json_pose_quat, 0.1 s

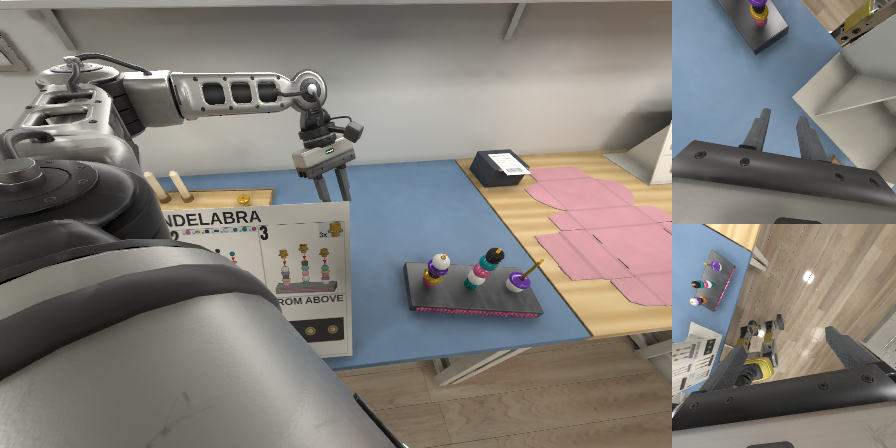R 346 -312 523, 0 0 -100, 0 -100 0, 110. L 370 315 172, -6 -42 -91, -99 13 0, 38. Base. Head 44 48. Camera 97 55 515, 48 47 -74, 70 -72 0
{"right": {"position": [0.346, -0.312, 0.523], "rotation": [0.000, -1.000, 0.000, 0.000], "gripper": 0.110}, "left": {"position": [0.370, 0.315, 0.172], "rotation": [0.162, 0.644, -0.734, 0.142], "gripper": 0.038}, "base": [0.000, 0.000, 0.000], "head": [0.769, 0.833]}

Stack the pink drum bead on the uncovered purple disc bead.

{"left": {"position": [0.344, 0.336, 0.168], "rotation": [0.173, 0.581, -0.785, 0.128]}, "head": [0.767, 0.832]}
